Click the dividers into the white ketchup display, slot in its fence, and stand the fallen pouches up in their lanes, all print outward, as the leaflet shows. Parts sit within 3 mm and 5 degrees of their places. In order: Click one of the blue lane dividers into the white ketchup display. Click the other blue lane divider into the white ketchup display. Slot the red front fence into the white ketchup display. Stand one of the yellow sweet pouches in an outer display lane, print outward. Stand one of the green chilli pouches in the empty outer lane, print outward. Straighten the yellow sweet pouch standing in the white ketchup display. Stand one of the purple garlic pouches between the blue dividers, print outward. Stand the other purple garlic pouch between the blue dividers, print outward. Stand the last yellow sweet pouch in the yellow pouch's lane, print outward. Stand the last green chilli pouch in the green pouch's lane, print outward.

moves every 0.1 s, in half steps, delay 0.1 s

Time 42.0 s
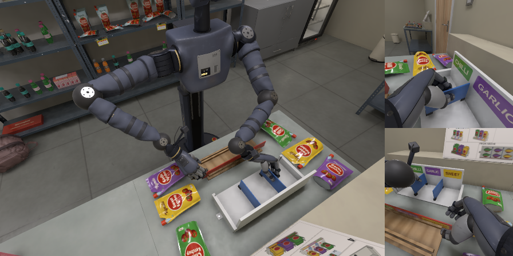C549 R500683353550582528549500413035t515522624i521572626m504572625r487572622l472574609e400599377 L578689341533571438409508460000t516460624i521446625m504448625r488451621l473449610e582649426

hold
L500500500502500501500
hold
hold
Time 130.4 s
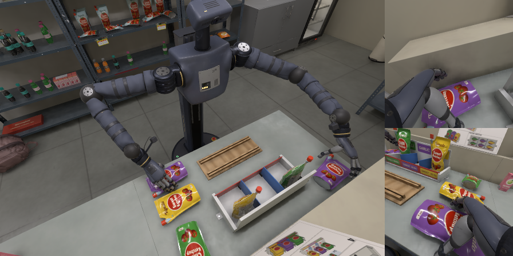C549 R460704353540590519555493417096t513471614i521614619m505620619r488617617l473609599e378624412 L649691355469590469442507581096t515520619i521387620m504387622r487386617l473392599e632644468

Rt504508505r500498501
R500492500
R500478500t501503501m500499500l499501499
R500464500t498502500
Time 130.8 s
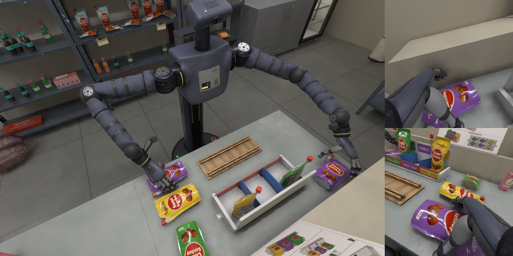C549 R460704353540590519555493417096t517478619i521613620m504614621r488615617l472611597e378623412 L649691355469590469442508581096t515520619i521387620m504387622r487386617l473392599e632644468

R500454500
R500454500
R500464500l499502498
R500478500
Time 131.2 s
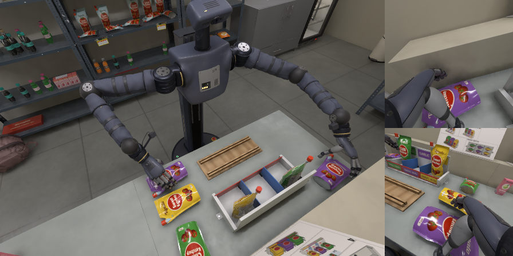C549 R460695353540590518555493417096t515480619i521613620m504613621r488615618l473609599e377622416 L650691355469590469442508581096t515520619i521387620m504387622r487386617l473392599e632644468

R502488501
hold
hold
hold
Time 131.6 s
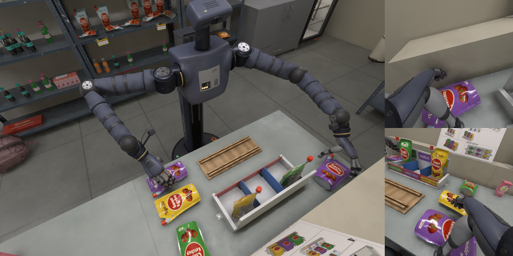C549 R460692353540590519555493417096t515480619i521613620m504613621r488615618l472608599e377621418 L650691355469590469442508581096t515520619i521387620m504387622r487386617l473392599e632644468

hold
R499520502500504500500e499504497
R499538502500508500500e502504489
R499546502500506500500e506506480
R499548502
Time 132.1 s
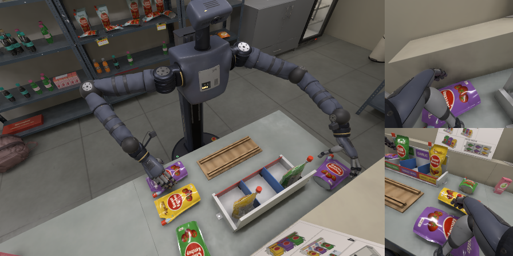C549 R460697353541590517552493415096t515480619i521613620m504613621r488615618l472608599e377622417 L650690355469590469442508581096t515520619i521387620m504387622r487386617l473392599e632644468

R500538500
R498524499
R500512500
hold
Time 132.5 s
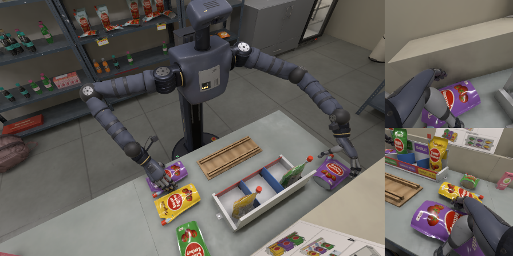C549 R460704353541590517552493415096t515480619i521613620m504613621r488615618l472608599e378623413 L649691355469590469442507581096t515520619i521387620m504387622r487386617l473392599e632644468

hold
hold
Rt500503502i501487504m500487503r500486504l500491506
Rt501512505i501485504m500485502r499485504
Rt502511504i501485504m500485502r499485504
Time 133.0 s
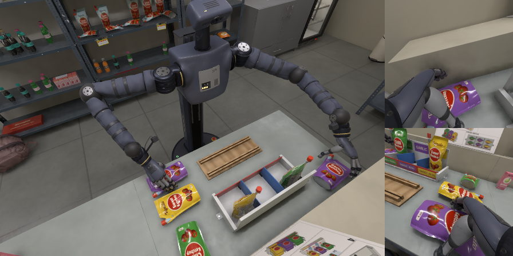C549 R460704353541590517552493415096t515481620i521607622m504607623r488608620l473603603e378623412 L650691355469590469442508581096t515520619i521387620m504387622r487386617l473392599e632644468

Rt503518505i500485502m500487501r500485502
R499500502t503516504i500485502m500488502r500488501
Rt502516502i499485501m500489501r500487501
R499502502502502501500t502514501i499487501m500489501r500487500
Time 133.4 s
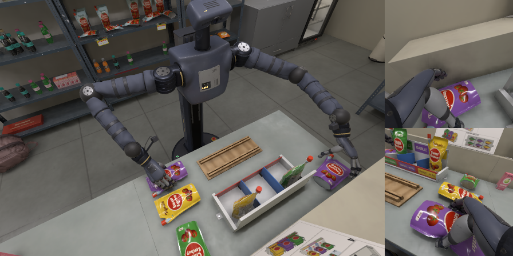C549 R460704353541590517552492415075t517499625i522590625m504590625r488591622l473599605e378623413 L650691355469590469442508581096t515520619i521387620m504387622r487386617l473392599e632644468

R499502502t502515500i499490500m500489500r500486499
Rt502517499i500492500r499488499
Rr499492498
Rr499499498
